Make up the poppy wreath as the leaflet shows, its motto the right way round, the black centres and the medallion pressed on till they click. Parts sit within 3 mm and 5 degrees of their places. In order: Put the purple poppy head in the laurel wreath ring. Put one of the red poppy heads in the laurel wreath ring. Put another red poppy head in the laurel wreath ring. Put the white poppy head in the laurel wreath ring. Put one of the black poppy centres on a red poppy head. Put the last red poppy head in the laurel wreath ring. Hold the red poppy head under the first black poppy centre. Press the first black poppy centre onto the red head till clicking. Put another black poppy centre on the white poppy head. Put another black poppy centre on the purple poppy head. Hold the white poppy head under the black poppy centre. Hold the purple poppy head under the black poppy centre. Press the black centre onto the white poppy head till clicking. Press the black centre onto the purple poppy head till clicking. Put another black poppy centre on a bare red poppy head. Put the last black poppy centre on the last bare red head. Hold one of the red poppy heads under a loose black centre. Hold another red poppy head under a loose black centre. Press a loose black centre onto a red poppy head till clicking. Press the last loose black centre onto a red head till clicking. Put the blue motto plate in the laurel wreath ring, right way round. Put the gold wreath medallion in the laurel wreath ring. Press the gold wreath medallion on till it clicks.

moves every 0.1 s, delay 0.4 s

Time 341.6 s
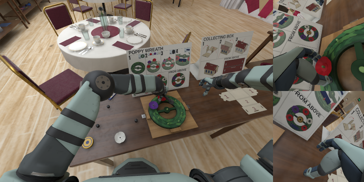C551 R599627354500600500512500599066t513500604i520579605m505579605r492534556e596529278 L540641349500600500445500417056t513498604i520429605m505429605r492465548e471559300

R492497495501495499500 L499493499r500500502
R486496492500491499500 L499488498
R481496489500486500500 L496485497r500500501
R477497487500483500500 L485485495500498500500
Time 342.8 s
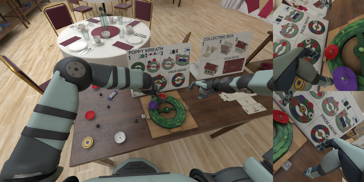C551 R579626343500600500465500594066t513500604i520579605m505579605r492534556e597526273 L517633344500600500453500412066t513501604i520421605m505422605r492466556e451546301

R466501482500482500500 L444502508499494500500
R465501481500482500500 L446501515500494500500
R464502480500482500500 L448501521500494500500
R462503479500481500500 L451500527500495500500
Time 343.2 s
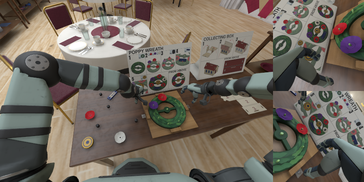C551 R568626337500600501444500583066t513500604i520579605m505579605r492534556e596524273 L497633342500600501462500408066t513501604i520421605m505422605r492466556e432543298

R459503478500481500500 L453500530500496500500
R457503477500482500500 L454501532500496500500
R455504476500483500500 L454502532500497500500e484514498
R453504475500483500500 L453503529500498501500
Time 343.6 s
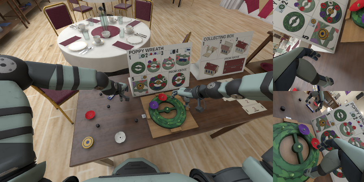C551 R554627329500600501424500565066t513500604i520579605m505579605r492534556e592523276 L474634350500600500470500404066t513501604i520421605m505422605r492466556e418545294

R452505474500484500500 L451505526
R452505474500486501500 L450506523
R452506474500487501500 L450507521
R453506474500488500500 L457507518
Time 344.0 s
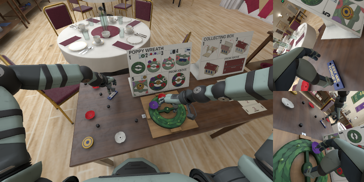C551 R535629318500600501409500542066t513500604i520579605m505579605r492534556e584522282 L454635363500600500475500403066t513501604i520421605m505422605r492466556e410549292

R453507475500490500500 L467507514
R453508475500492501500 L478505509
R453508474500493501500 L488503505
R454509474500494501500 L496501501
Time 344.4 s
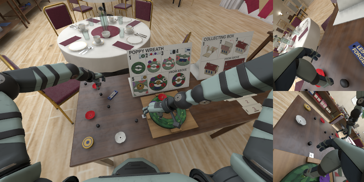C551 R515631307500600500403500522066t513500604i520579605m505579605r492534556e570523290 L433638373500600499476499403066t513501604i520421605m505422605r492466556e407555291

R455510475500496500500 L500499499
R461511478500498500500
R470510483500499501500
R481507489
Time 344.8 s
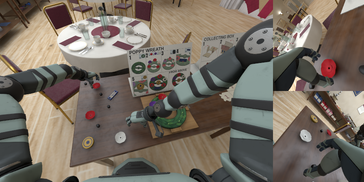C551 R496635296500600500401500510066t513500604i520579605m505579605r492534556e551526295 L425640377500600500476500403066t513501604i520421605m505422605r492466556e407558292

R491504493
R497502496
hold
hold
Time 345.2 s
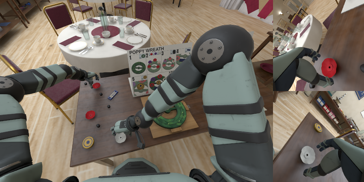C551 R481640288500600500400500507066t513500604i520579605m505579605r492534556e536529295 L425640377500600500476500403066t513501604i520421605m505422605r492466556e407558292

hold
hold
hold
R502500500 L503499499
hold
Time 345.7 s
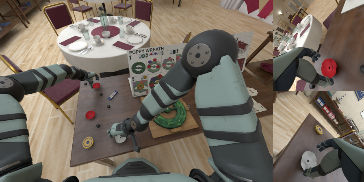C551 R479641287500600500400500507066t513500604i520579605m505579605r492534556e534530295 L425640377500600500476500403066t513501604i520421605m505422605r492466556e407558292

hold
R501499499
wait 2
R501504500 L501504500
R502510500t500502500i500498500m500499500 L502511501501500499500t500498500i500501500m500501500
R502513500t500505500i500495500m500495500 L502515500t500495500i500505500m500504500
R501513500t500506500i500494500 L501513500t499494500m500505500
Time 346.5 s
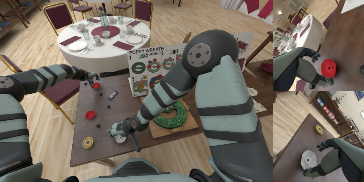C551 R479641287500600500400500507066t513500604i520579605m505579605r492534556e535530296 L426640377500600500476500403066t513501604i520421605m505422605r492466556e407558292

R501509499t500505500i500494500m500495500 L501508499t499495500i500505500m500505500
Rt500505500i500494500m500495500 L501503498t500495500i500505500m500505500
R501500499t500505500i500494500m500495500 Lt500495500i500505500m500505500
R501499499500499500500t500505500i500495500m500495500 L501499499500499500500t500495500i500505500m500505500
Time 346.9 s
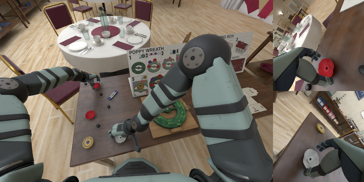C551 R479645287500600500400500507061t513502604i520576605m505576605r492534556e534535298 L426645378501600500476501403061t513498604i520424605m505424605r492466556e408561293

Rt500501500i500499500m500499500 Lt500501500i499500500m500505500
Rt500506500i500498500m500498500r500500499 L501499499t500496500i500502500m500501499
Rt500509500i500497500r500500497 Lt501491500i500503500m500502499r500500498
Rm500497499
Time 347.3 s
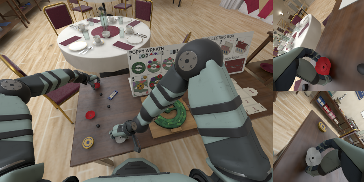C551 R479647287500600500400500507051t513506604i520570605m505571605r492534556e533536299 L426647378501600501476501403052t513493604i520429605m505429606r492466556e408562294

Ri500496500m500496499 Li500504500m500503500r500500497
R501496499r500500498 L501494499500500501500i499504500m500504500
R501490499501500500500i499495500r500500498 L502489499t500493500r500500498
R509485504r500500498 L511486493500503501500r500500498
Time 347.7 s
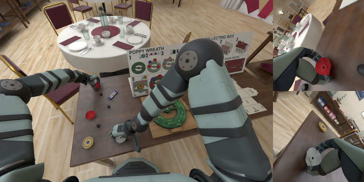C551 R479647287500600500400500506050t513507605i520570605m505571606r492534554e533536299 L426647378501600500476501403050t513493604i520430605m505430605r492466555e408562293

R519481511 L522486485500506500500e497490496
R530481518500502500500r500501498 L534486478500508500500r500500498e495489494
R539481523500504500500 L543486473499510500500e499485495
R543483526500505500500 L547487471500511500500e503484497
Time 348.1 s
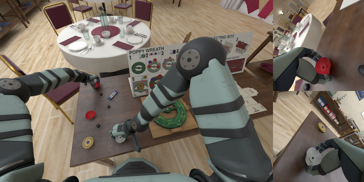C551 R481643288500600501400500506050t513507605i520569605m505571605r492534551e536532297 L428643377500600500475500403050t513493605i520430605m505430605r492466552e408559293

R544486527500506500500 L547489470500511500500r500499499e505487499
R545489527500508500500i500496500r500501499 L547490469500511500500e507488500
R545490527500510500500 L547490470500511500500e510489502
R544491527500512499500 L547492470499512500500e513491504
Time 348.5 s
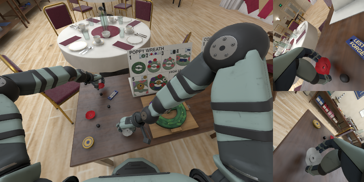C551 R495635298500600501401500511050t513507605i520569605m505571605r492535549e553525295 L444638367500600500462500408050t513493605i520430605m505430605r492466550e406552290

R544493527500514499500 L547492470499512500500r500499499e515491505
R545494527500515500500 L547493470500511500500e518492507
R544495527500516500500 L547493470500511500500e519492507
R542497526500518500500 L547494469500511500500e522494508
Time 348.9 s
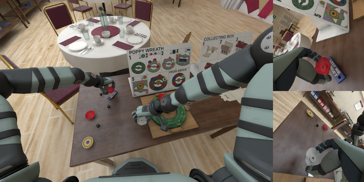C551 R511631309500600501403499523050t513507605i520569606m505571605r492536548e570523290 L462634356500600500449500414050t513493605i520430605m505430605r492465549e410547290

R539498524500518500500 L547495470500511500500
R536499522500518499500 L547496470500511499500
R534499521500518499500 L547497469499512499500
R532500520500518500500e513506497 L546498469499512500500
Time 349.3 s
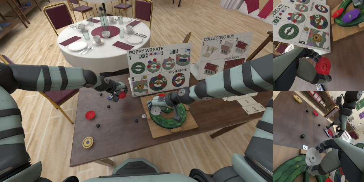C551 R531629323500600500412499548050t513507605i520569606m505571605r492536548e581523285 L484632341499600500433500426050t513493605i520430605m505430605r492464548e417543293

R530502519500518500500e512507498 L547499469500511500500
R529504518500518500500e507507501 L547501470500511500500
R526505517501518500500 L546503470500511499500
R522506514501516499500 L540505473500510499500
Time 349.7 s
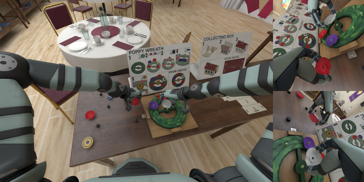C551 R546629333500600500428500570050t513507605i520569606m505571605r492536548e588524282 L505630329499600499421499438050t513493605i520430605m505430605r492464548e430541296

R517507510500513499500 L531506478500508500500
R510505507500509500500 L521505485500505500500
R505503503500505500500 L512505491500503499500
L505503496
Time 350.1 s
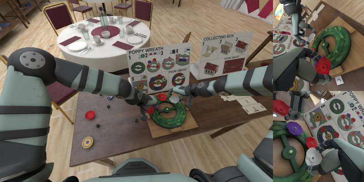C551 R556631340500600500446500584050t513507605i520569606m505571605r492536548e590527282 L522631318500600500413499450050t513493605i520430605m505430605r492464548e445542299

L500501498
R499499499
hold
hold
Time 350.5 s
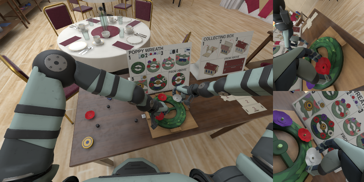C551 R560633342500600500456500590050t513507605i520569606m505571605r492536548e590528283 L531634313500600499410500456050t513493605i520430605m505430605r492464548e451543299

hold
R498499499 L498499500
R497499499 L497499500
hold
hold
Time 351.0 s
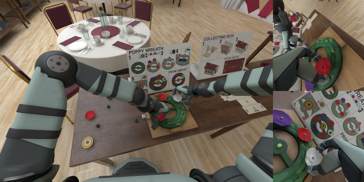C551 R561633343500600500456500590050t513507605i520569606m505571605r492536548e590528283 L531634313500600499410500456050t513493605i520430605m505430605r492464548e451543299

hold
R499505498 L499504499501500501500
R499511498 L499508498
R499514499 L499512499e501512505
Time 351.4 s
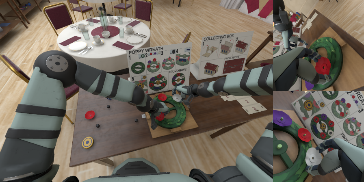C551 R560633343500600500456500590050t513507605i520569606m505571605r492536548e590528284 L530634313500600499410500456050t513493605i520430605m505430605r492464548e451543299

R499513500t501506500i500497500m500498500 L499512499t500494500i500503500m500503500
R499510499t500502500i500499500m500499500 L499510499t500498500i500501500m500501500
R499506498t500499500i500501500m500501500 L499506499t500501500i500499500m500499500
hold
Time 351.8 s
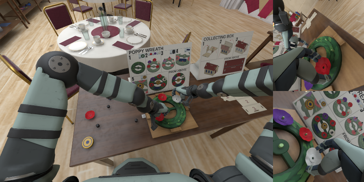C551 R560637342500600500456500590050t513507605i520569606m505571605r492536548e590531286 L530637313499600500410499456050t513493605i520430605m505430605r492464548e452546300

R499500499t500499500i500501500m500501500 L499501499t500501500i500499500m500499500
Rt500499500i500501500m500501500 Lt500501500i500499500m500499500
Rt500497500i500503500m500503500 Lt500503500i500497500m500497500
Rt500494500i500508500m500507500r500499502 Lt500506500i500493500m500493500r500501502
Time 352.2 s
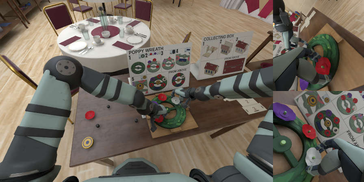C551 R560640342500600500456500590052t513506605i520570606m505572605r492536548e590533288 L530640313499600500410499456052t513494605i520429605m505429606r492464548e452548301

Rm500506500r500499504 Lt500506500m500493500r500501504
Rr500498505 Lt500504500r500501505
Rr500499504 Lr500501505
Rr500499503 L500499498
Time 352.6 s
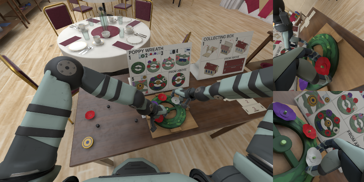C551 R560641342500600500456500590056t513504605i520572606m505574605r492536548e590533288 L530641313499600500410499456056t513496605i520427605m505427606r492464548e452548301

Rr500500502
Lr500500501
hold
L499499499
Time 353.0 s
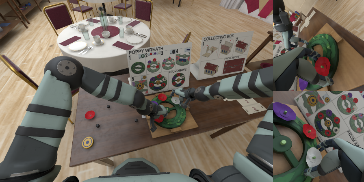C551 R560641342500600500456500590066t513500605i520579606m505579605r492534554e590533288 L530641313499600500410499456067t513501605i520421605m505421606r492466554e452548301

hold
L499498499
L499495499
R499498499 L499491499
R499495499 L499487499
R499491498 L493487502500498500500
R499486498 L480490509500494500500
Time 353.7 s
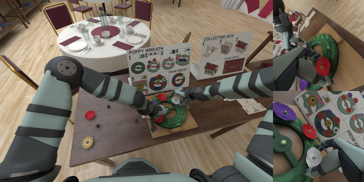C551 R560641342500600500456500590066t513500605i520579606m505579605r492534555e590533288 L530640313499600500410499456067t513501605i520421605m505421606r492466555e452548301

R492484498500498500500 L467493517500490499500t500497500i500503500m500503500
R478486496500496500500 L458494522501487499500t500494500i500507500m500507500
R476490496500496500500e497497500 L463495519500489500500t500491500i500510500m500510500
R487495497e515508496 L481497509500494500500t500489500i500511500m500511500
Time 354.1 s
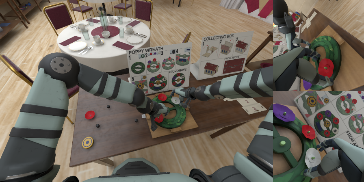C551 R560638342500600500456500590066t513500605i520579606m505579605r492534555e590531286 L528636314499600500411499454067t513501605i520421605m505421606r492466555e449544300

Re527517493 Lt500490500i500511500m500511500
Re528521492 Lt500490500i500510500m500511500
Re526523493 Lt500491500i500505500m500506500
Re524524494 Lt500497500i500504500m500504500
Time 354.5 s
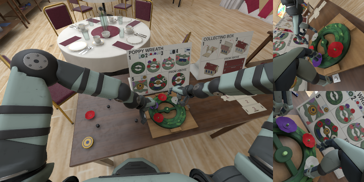C551 R553633341500600500452500588066t513500605i520579606m505579605r492534555e592530284 L514634322500600500420500441053t513494605i520429605m505429606r492466555e439542298

Re521524495 Lt500497500
Re519525495 Lt500498499i500503499m500503499
R500500498e516526496 Lt500499500i500501500m500501500
R501500498e514525496 Lt500499500
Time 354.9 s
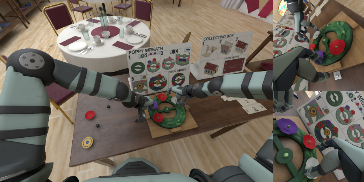C551 R553634341500600500452500587066t513500605i520579606m505579605r492534555e602539281 L513633322500600501420500440031t513483605i520439605m505440606r492466555e438542298

Re511523497 Li500499500m500499500
R499499499500501500500e509522498
R499499499e508521498
R493498498499499500500e503516503 L493499502500498500500
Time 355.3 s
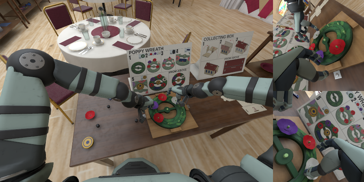C551 R553634341500600501451499587066t513500605i520579606m505579605r492534555e610549278 L514634322500600501420500440027t513481604i520442605m505442605r492466555e438542298

R473496495500495500500e490500515 L475498513500493500500
R453494492500491500500e479488525 L458497522500488500500
R444494491500490499500e472487530 L450497526500485500500
R443496491500490500500 L450497526500485500500
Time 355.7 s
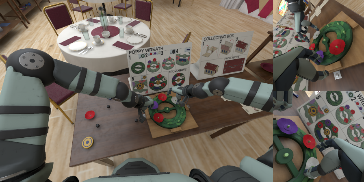C551 R553633341500600501452499588066t513500605i520579606m505579605r492534555e613558278 L513633322500600501420500440027t513481605i520441605m505441605r492466555e438542298

R446498491500490500500 L453497525500485500500e470504492
R447499491501490500500 L454497525500485500500
R446500490501490500500 L453499525500485500500
R445500490500490501500 L452499526501485500500
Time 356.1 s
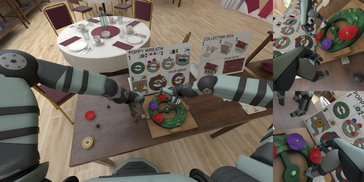C551 R531631337500600500440500580066t513500605i520579606m505579605r492534555e603553289 L494632333499600500434500425027t513481605i520441605m505441605r492466555e425541295

R445501491500490501500e459501522 L452499526501485500500
R446502491500490500500e458503520 L452500526500485500500
R447502490500490500500e456504517 L452500526500486500500
R447502490500490500500e455505514 L453500525500486500500
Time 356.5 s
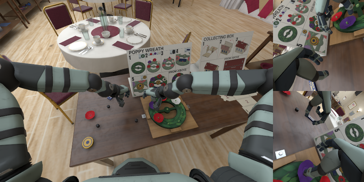C551 R511632334500600501430500571066t513500605i520579606m505579605r492534555e586549300 L476632342500600500450500413027t513481605i520441605m505441605r492466555e414542291

R447503490500490500500 L453501525501485501500
R447503491500490501500 L454501525501485501500
R447504491500490501500 L453502525500485500500
R448505491501490500500 L454502525500485500500
